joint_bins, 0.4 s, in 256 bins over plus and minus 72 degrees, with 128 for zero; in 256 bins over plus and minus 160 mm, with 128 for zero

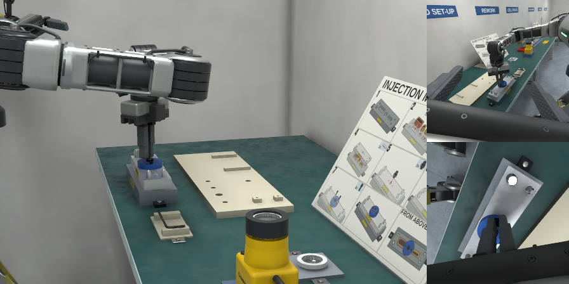R joints 81 20 -88 105 -98 91 -31, 379 -19 79, 0 0 -100, 90 44 0, 7. L joints -13 39 60 128 -41 90 -58, 253 288 318, 34 -94 -7, -89 -29 -35, 110. Torso joints 376. Base. Camera -229 -1406 471, 48 85 -24, 87 -49 0

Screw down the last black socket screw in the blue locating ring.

124 128 132 126 125 131 215 1 128 128 128 128 128 128 128 255 128 128 128 128
